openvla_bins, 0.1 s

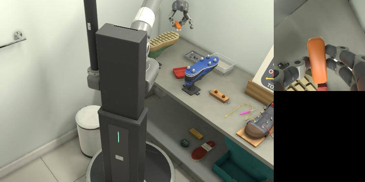R 287 -471 2072, -5 77 63, 100 1 6, 26, tips 0 -28 175, 30 18 177, 0 22 177, -30 94 177. Base. Camera 1176, 1 -77 -64

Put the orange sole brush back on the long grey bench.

127 130 141 130 146 142 19 128 128 128 128 128 128 128 128 128 128 128 128 128 128 128
